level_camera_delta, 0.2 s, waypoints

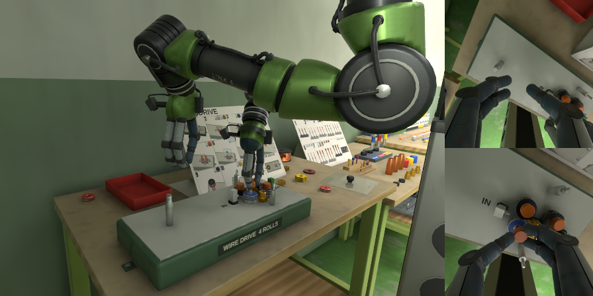R 78 244 652, 3 100 7, 35 -8 93, 11, tips 0 -14 145, 12 15 146, -12 13 146. L -78 167 572, 0 100 0, 37 0 93, 22, tips 0 20 146, 12 -19 146, -12 -20 147. Base. Camera 360, 1 24 97, 100 -3 0

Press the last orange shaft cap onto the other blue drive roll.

R499502496500499500489t500515494i500486495m500487495 L500500500499500500499t500500500i500500500m500500500 B500500500
